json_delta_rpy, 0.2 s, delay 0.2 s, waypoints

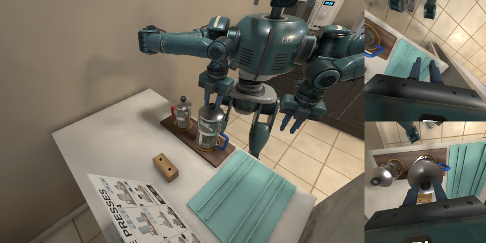R 361 -137 1034, 0 0 -100, 28 96 0, 36. L 348 141 1000, -1 0 -100, 4 100 0, 22. Base. Camera 873 -52 1424, -67 -28 -68, -38 93 0

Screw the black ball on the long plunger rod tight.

{"right": {"position": {"x": 0.2, "y": 0.0, "z": -0.1}, "rotation": {"roll": 0.1, "pitch": 0.0, "yaw": 31.5}, "grip": 0.27}, "left": {"position": {"x": 0.5, "y": 1.0, "z": -0.4}}, "base": {"forward": 0.0, "left": -0.1, "turn_left": 0.0}}
